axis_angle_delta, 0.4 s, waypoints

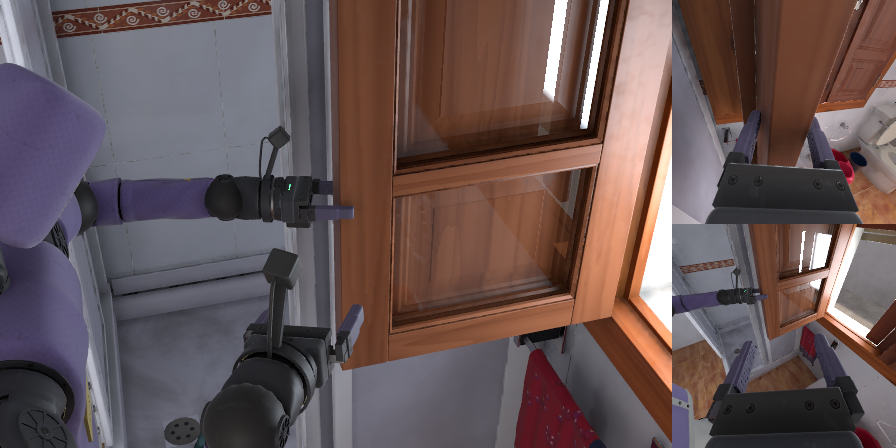R 314 -107 1381, 51 84 -19, 86 -49 13, 68. L 457 308 1223, 95 -32 1, -32 -95 0, 51. Camera 178 -733 1932, 20 80 -57, 97 -25 -1

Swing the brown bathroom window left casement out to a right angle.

right position: -0.1 -0.1 0.0; rotation: 0.15 0.75 -0.65 0.1
left position: 0.2 0.5 0.1; rotation: -0.22 0.25 -0.94 0.5; gripper: 4.3
